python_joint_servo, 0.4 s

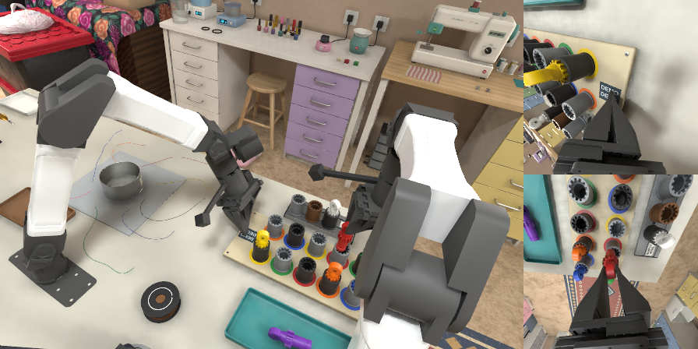R joints 9 21 76 83 90 76, 402 -200 140, 0 1 -100, 92 40 1, 17. L joints 31 24 104 32 65 35, 352 11 27, 5 -52 -85, 3 85 -52, 0. Camera -48 -221 620, 67 34 -66, 51 -86 8
right.servo_j([0.162, 0.360, 1.324, 1.452, 1.565, 1.324])
right.gripper.move(0.017)
left.servo_j([0.549, 0.416, 1.812, 0.556, 1.138, 0.617])
left.gripper.move(0.000)

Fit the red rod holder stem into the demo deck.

right.servo_j([0.289, 0.224, 1.475, 1.441, 1.563, 1.303])
right.gripper.move(0.007)
